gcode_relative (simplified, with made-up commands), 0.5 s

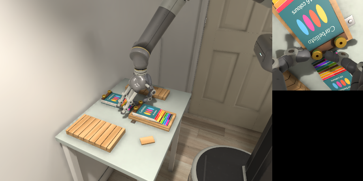R 633 163 50, 0 0 -100, 66 75 0, 29, tips 0 -27 157, 30 113 167, 0 25 160, -30 113 167. Base. Camera 369 869 599, 32 -79 -53, -93 -37 -1

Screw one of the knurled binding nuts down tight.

G91 G1 X0.2 Y-0.2 Z17.5 A0.0 B0.0 C0.0 S29.8
M100 (index) 0.0 7.3 -6.0
M100 (ring) 0.0 6.3 -5.9
